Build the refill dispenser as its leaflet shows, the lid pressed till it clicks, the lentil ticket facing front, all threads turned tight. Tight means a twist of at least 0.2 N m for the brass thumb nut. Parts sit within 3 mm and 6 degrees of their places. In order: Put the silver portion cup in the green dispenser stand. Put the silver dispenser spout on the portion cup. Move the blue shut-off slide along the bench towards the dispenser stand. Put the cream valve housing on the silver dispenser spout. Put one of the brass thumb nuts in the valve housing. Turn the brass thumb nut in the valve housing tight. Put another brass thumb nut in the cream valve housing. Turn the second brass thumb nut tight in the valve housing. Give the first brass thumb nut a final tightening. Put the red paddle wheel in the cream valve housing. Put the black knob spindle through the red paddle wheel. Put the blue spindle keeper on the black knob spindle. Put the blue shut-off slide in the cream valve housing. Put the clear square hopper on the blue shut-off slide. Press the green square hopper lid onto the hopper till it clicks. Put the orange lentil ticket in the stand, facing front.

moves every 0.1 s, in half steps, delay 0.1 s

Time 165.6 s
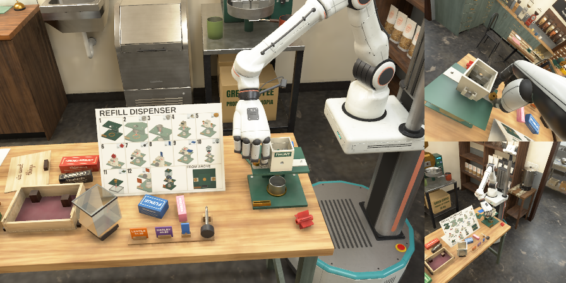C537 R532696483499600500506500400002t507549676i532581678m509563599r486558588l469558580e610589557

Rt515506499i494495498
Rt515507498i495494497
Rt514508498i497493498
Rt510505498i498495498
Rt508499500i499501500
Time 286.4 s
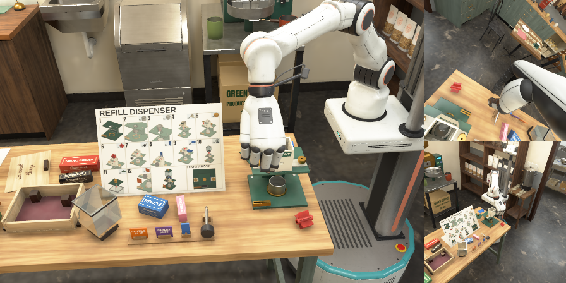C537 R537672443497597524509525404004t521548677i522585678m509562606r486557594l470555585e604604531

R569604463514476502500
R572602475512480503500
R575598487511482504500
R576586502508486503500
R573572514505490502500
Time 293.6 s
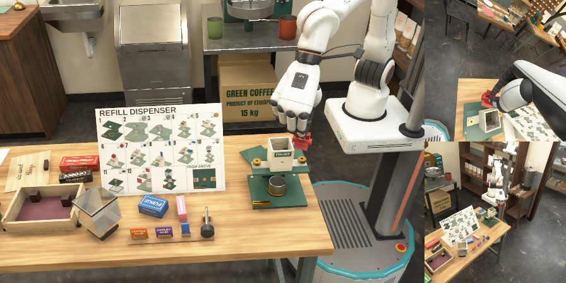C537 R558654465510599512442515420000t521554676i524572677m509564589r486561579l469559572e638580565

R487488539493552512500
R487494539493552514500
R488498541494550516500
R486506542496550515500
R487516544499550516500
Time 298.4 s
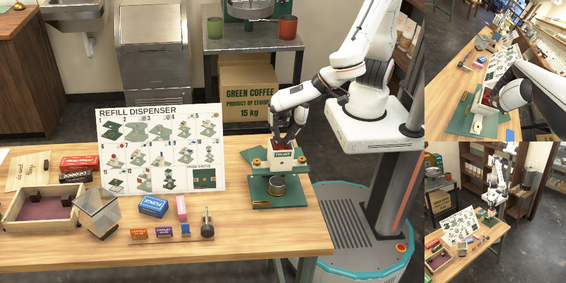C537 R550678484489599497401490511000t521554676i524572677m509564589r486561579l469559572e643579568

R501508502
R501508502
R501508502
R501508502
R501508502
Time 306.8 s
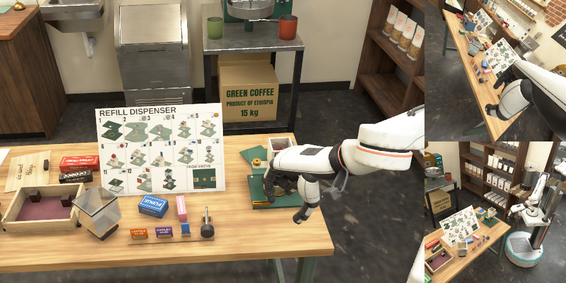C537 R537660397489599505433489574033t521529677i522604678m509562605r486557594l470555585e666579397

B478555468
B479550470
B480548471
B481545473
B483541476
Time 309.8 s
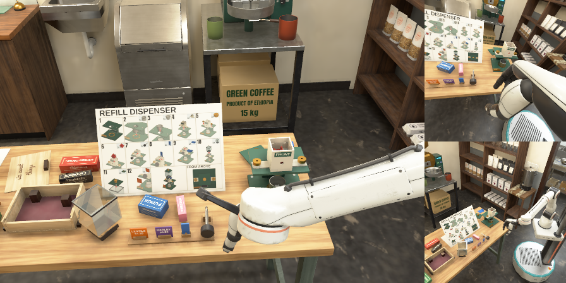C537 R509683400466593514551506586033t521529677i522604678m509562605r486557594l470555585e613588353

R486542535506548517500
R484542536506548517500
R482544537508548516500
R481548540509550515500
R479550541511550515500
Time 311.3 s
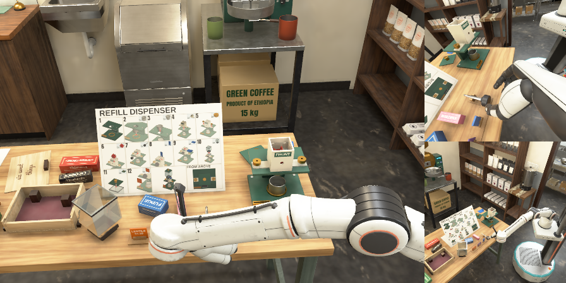C537 R495717430481575563598521505033t521529677i522604678m509562605r486557594l470555585e572634366

hold
hold
hold
hold
R495510509502500499500
R491524518
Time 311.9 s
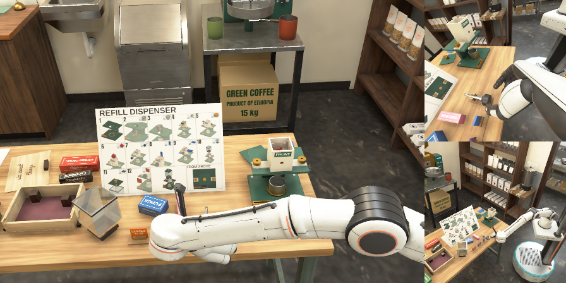C537 R495717430480575563598521506033t521529677i522604678m509562605r486557594l470555585e571636366

R491532524
R493526523
R497518517
R499510512
R501504506
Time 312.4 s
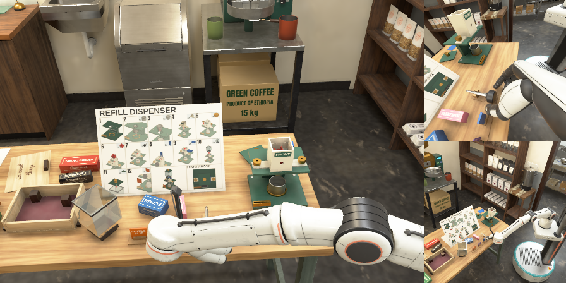C537 R492724436481575564598520505033t521529677i522604678m509562605r486557594l470555585e569645368

hold
hold
hold
hold
Rt500504500i499496500
Rt500506500i499494500
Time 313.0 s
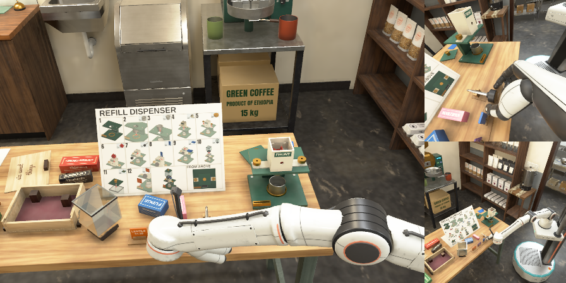C537 R492725436481575564598520506033t521529677i522604678m509562605r486557594l470555585e569645369

Rt500506500i500493500
Rt500505500i500493500
Rt500504500i500493499
Rt500504500i500493499
Rt501504499i501493499
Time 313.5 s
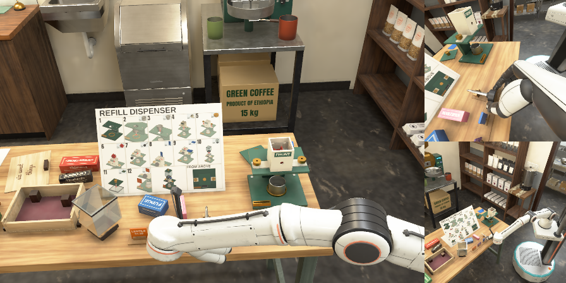C537 R492725436481575564598520506021t521536677i521595678m509562605r486557594l470555585e569645369

Rt502516496i503483496m500500497r500501496l500501497
Rt502528492i504473491m500499495r500500496l501500496
Rt503531490i505470489r500500496l501501496
Rt503532490i505469489m500500495r500500496l501501496
Rm500500495r500500496
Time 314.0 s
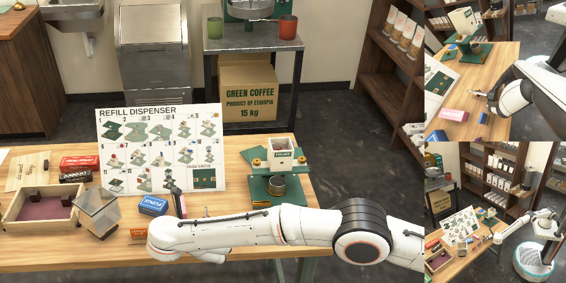C537 R492725436481575564598520506017t521538676i523593678m509561600r486557589l470556580e569645369

Rm500500496r499501496l500501497
Rm500500496r499501496l500501497
Rm500500496r500501496l500501497
R502494499m500500496r500501496l500501497
R502476499m500501497l500501497
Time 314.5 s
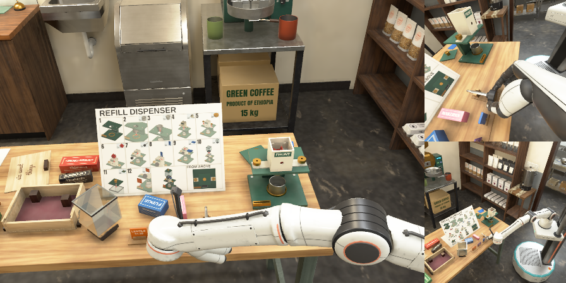C537 R492725436481575564598520506018t521538676i523593678m509561592r486558582l469558574e569645369

R505456497m500502498r499502498l500501498
R521454488
R537464476m500502499r500502499
R549468468
R557466462
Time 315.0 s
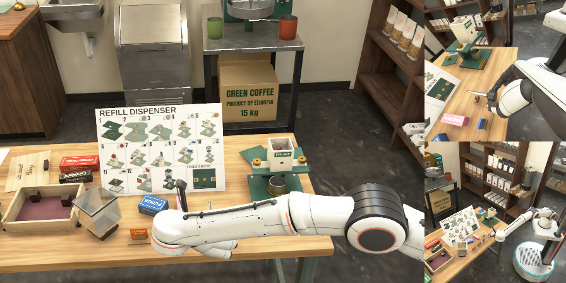C537 R498715432480574564598521506019t521538676i523593678m509564589r486561580l469559572e574630366

R573460453498502496500
R587454441
R595450438499502494500
R601450437
R600452440500504491500t505531490r499501499
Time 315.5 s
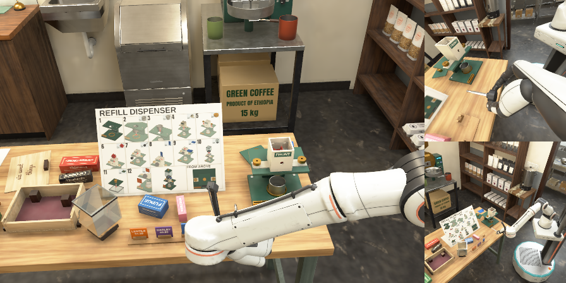C537 R521704417481575564598519507019t521538676i523593678m509564589r486561580l469559572e591604358

R598450445499504489500
R587442464499504485500
R578432488500504482500
R566440533501504479500
R563456574501504479500
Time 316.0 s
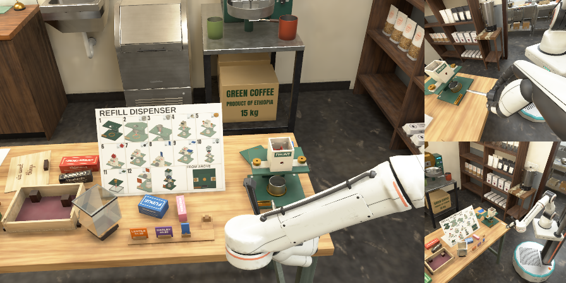C537 R543689412490576564599507507019t522538676i523593678m509564589r485561579l469559572e607591355

R566484593500504482500
R565502591501502488500
R546512580503502492500
R523514569
R499514558
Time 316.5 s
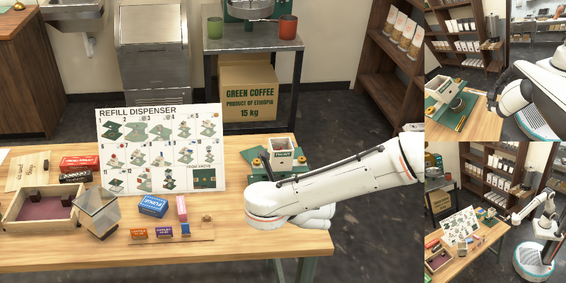C537 R556689434498577564600498506019t522538676i523593678m509564589r485561579l469559572e610590363

R487508552
R483506543
R487504535
R492502521
R498500510
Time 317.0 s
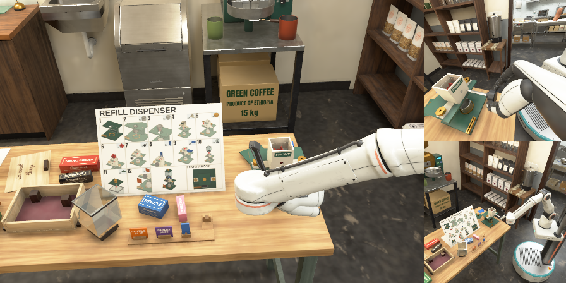C537 R553691445499577564600497505019t522538676i523593678m509564589r485561579l469559572e605595368

hold
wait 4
R503498501
hold
hold
hold
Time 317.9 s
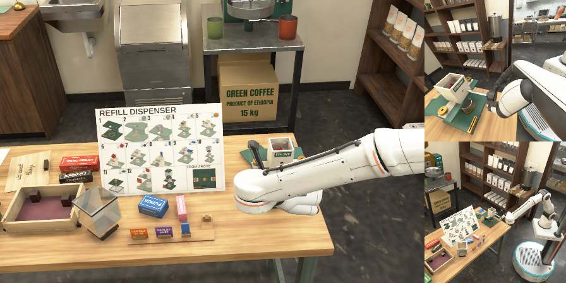C537 R552691446499576564600497506019t522538676i523593678m509564589r485561579l469559572e605595368

R500500504499500498500
R498502510
R498502510502500499500
R501502506
R501500502
hold
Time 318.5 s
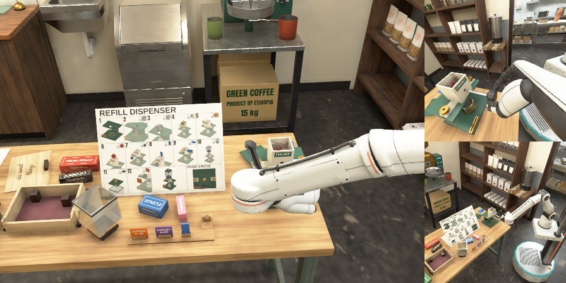C537 R551692448500576565600496506019t522538676i523593678m509564589r485561579l469559572e603596369

hold
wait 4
R504498503
R503496507499500498500
R502496510
R502498510
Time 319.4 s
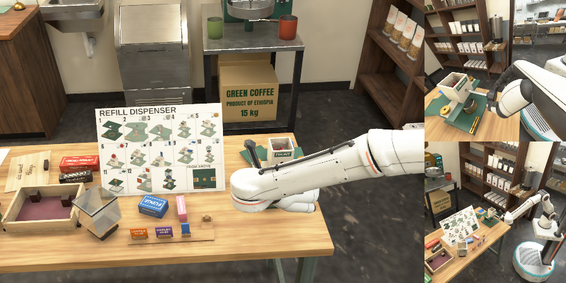C537 R551692449500576565600495506019t522538676i523593678m509564589r485561579l469559572e603597369

R502500510
R502498510
R503498512
R503498512
R502498510
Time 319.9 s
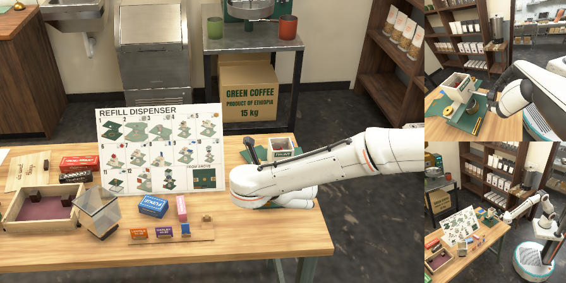C537 R551692452500576564600495506019t522538676i523593678m509564589r485561579l469559572e602597371

R502498510
R502498510
R502496510
R502496510
R502498510
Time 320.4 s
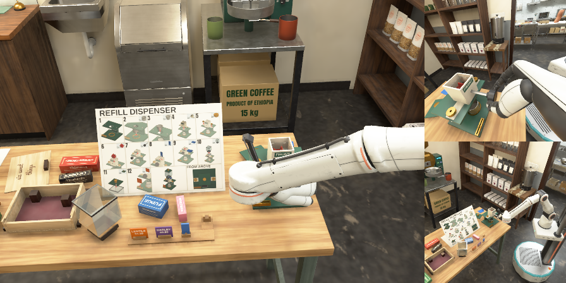C537 R551692455500576564600495506019t522538676i523593678m509564589r485561579l469559572e602598372

R502498510
R503498512
R503498512
R502498510t505531490
R502496510
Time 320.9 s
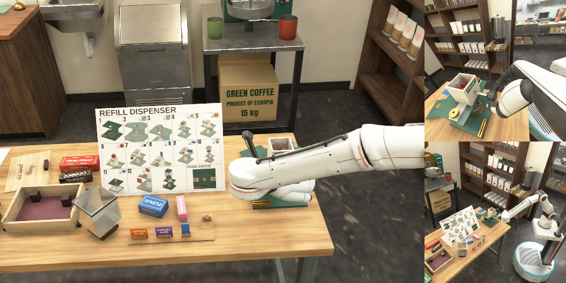C537 R551692458500576564600495506019t523538676i523593678m509564589r485561579l469559572e601599373

R502496510
R502498510
R502498510
R503498512
R503498512
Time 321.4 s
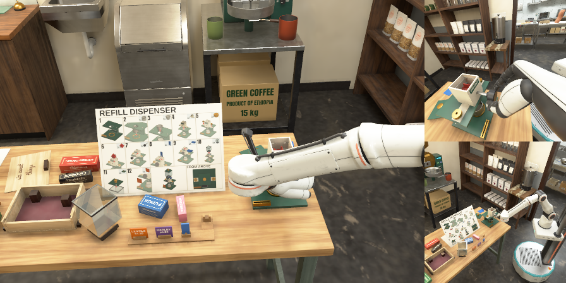C537 R551692461500577564600495506019t523538676i523593678m509564589r485561579l469559572e601600375

R502498510
R502496510
R501496511
R501498511
R502498510
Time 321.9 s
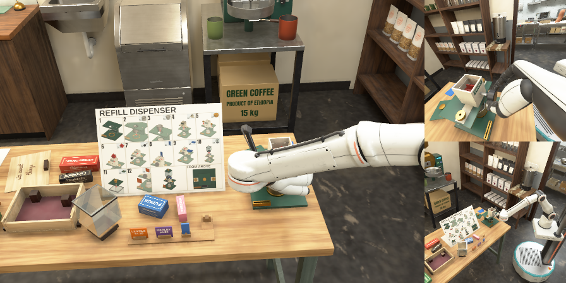C537 R550692464500576564600495506019t523538676i523593678m509564589r485561579l469559572e600600376

R502498510
R502498510
R502500510503500501500
R502500510
R502498510503500501500
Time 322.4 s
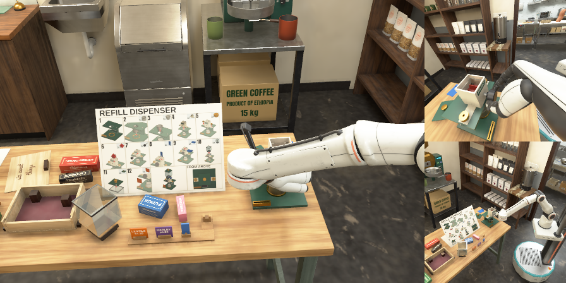C537 R550692467500576565600495506019t523538676i523593678m509564589r485561579l469559572e600602377

R502496510503500501500
R502498510
R503498512
R501496513
R502498499
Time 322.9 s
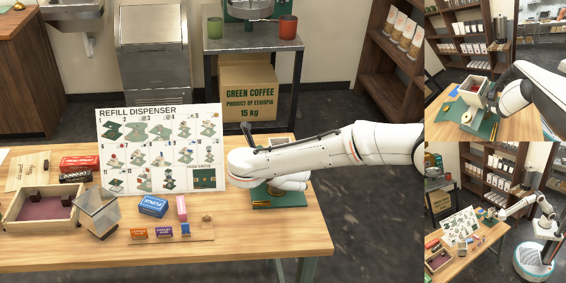C537 R550692469500575566600495505019t522538676i522593678m509564589r485561579l469559572e599602378

hold
hold
hold
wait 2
R503496496503500501500
R504496494505500502500
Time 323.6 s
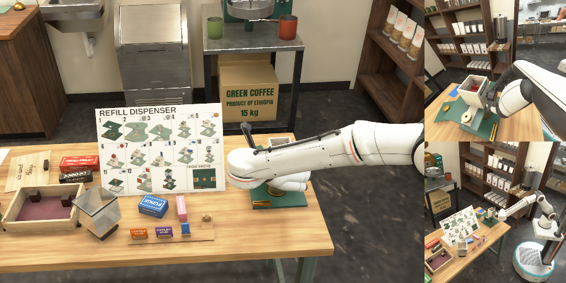C537 R550692468500575566600495505019t523538676i523593678m509564589r485561579l469559572e599602378

R504498494
R504498498
R504496503t502531490
R503496505
R503496505
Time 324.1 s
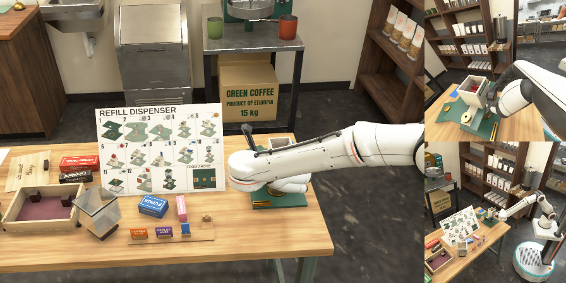C537 R550692468499574568600496505019t523538676i523593678m509564589r485561579l469559572e600602377

hold
hold
R504496498497500499500
R502496495494500501500
R502496495496500500500
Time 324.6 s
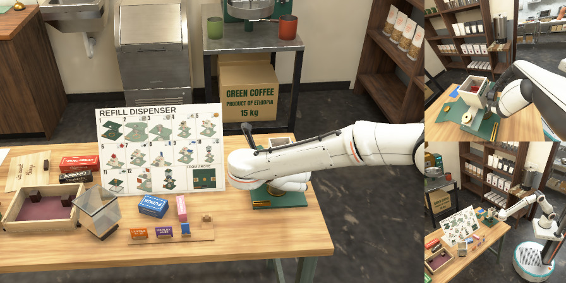C537 R550692468500575566600496505019t522538676i523593678m509564589r485561579l469559572e600602378

hold
R504498503
R503498507
hold
hold
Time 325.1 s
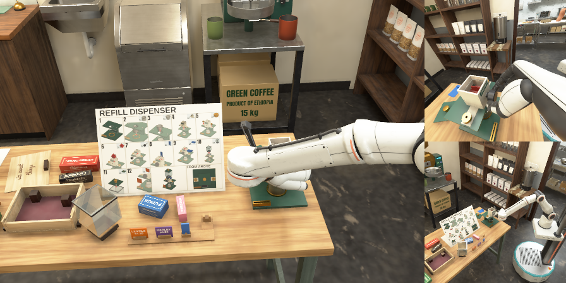C537 R550692469500576565600496505019t522538676i523593678m509564589r485561579l469559572e600602378

hold
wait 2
R502498504
R502498508
hold
hold
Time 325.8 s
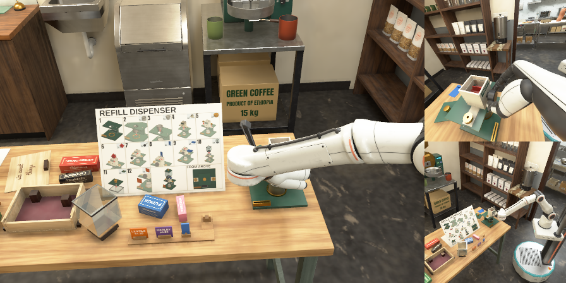C537 R550692470500576565600496505019t522538676i523593678m509564589r485561579l469559572e599602378

hold
Rt503524494i502477493
Rt501508498i500492498
Rt500499500i501500500
Rt500499500i501501500
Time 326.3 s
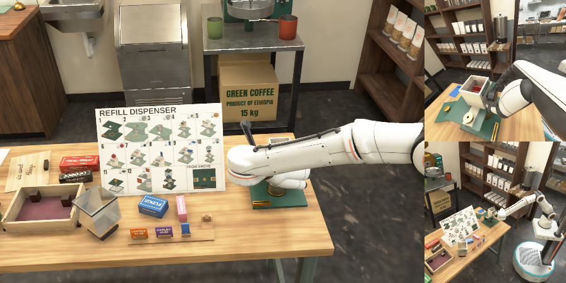C537 R550692470500576565600496505020t522537676i521594678m509564589r485561579l469559572e599602379

Rt500499500i501501500
Rt500498500i500502500
Rt500495500i500506500m500499502r500499502l500499502
Rt500492500i500510500m500499508r500500505l500500504
Ri499507500m500499508r500499506l500499505
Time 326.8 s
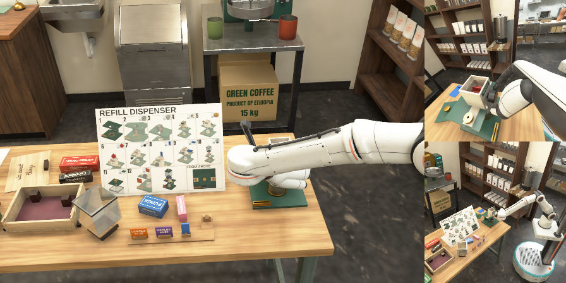C537 R550692470500576566600496505030t522531677i522602678m509563593r486560582l468559575e599602379

Rm499500509r501495506l501497508
Rt500499500m499499507r500496506
Rm500499506r500499507l501498504
Rm500500503l501500502
Rm500500502l501500502
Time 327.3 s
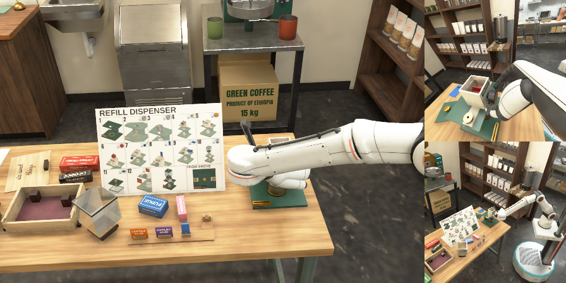C537 R550692470500576565600496505035t522528676i522605678m509562604r486557593l469555583e599602379

Rr500500501
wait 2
R503486479t500505500i500494500
R504474456
R501468436498498501500t500505500i500493499
R496476425496498500500t500504500
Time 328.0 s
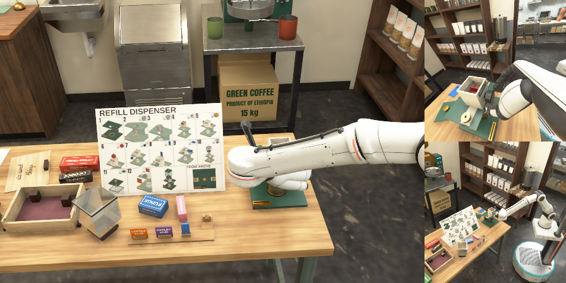C537 R550688463499576565600496506028t522532676i522600678m509562605r486557594l470555584e602598374

R480488414493494499500t500504500
R465504411488488499500t500501500
R457512403486486498500t500510498i501489498m500500498r500500498l500500498
R453514396483484497500t500501500i499500500m500500501r500500501l501500500
R451516390481482498500t500509498i500493498m500500498r500500498l501500499
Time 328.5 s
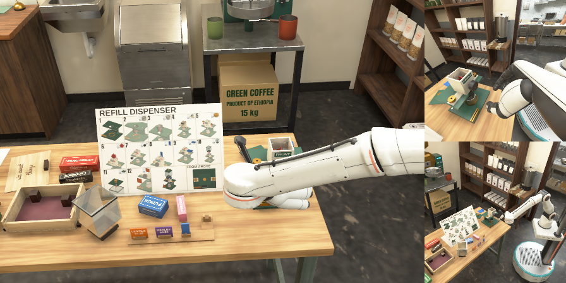C537 R543688442495580559599496514019t522538676i522594677m509562604r486557593l470555584e603596366

R449516391480480496500t499496501i499504501m500500502r500500501l500500501
R449518391480480496500m500500501l500500501
R449518391479478497500
R450518393480478496500
R449518391480478494500
